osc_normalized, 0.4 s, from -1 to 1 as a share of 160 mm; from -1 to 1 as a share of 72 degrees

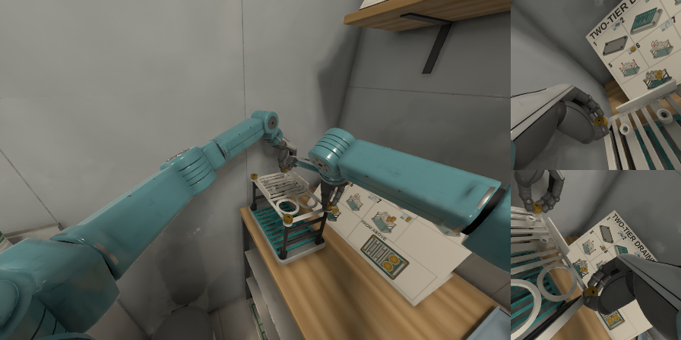R 620 87 185, 0 1 -100, 97 -24 0, 16, tips 15 30 124, 24 61 125, 6 63 125. L 747 280 185, 1 0 -100, -96 30 -1, 16, tips 16 -31 124, 24 -63 125, 6 -62 125. Base. Head 34 29. Camera 186 51 508, 73 48 -49, 55 -83 0

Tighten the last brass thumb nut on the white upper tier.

[0.002, 0.001, 0.011, -0.001, -0.001, 0.014, 0.61, -0.013, -0.108, 0.031, 0.015, 0.057, 0.018, 0.002, 0.060, 0.020, 0.001, 0.000, 0.008, 0.004, 0.004, 0.012, 0.61, 0.005, 0.120, 0.038, 0.010, -0.063, 0.018, -0.008, -0.053, 0.021, 0.000, 0.000, 0.000, 0.000, 0.000]
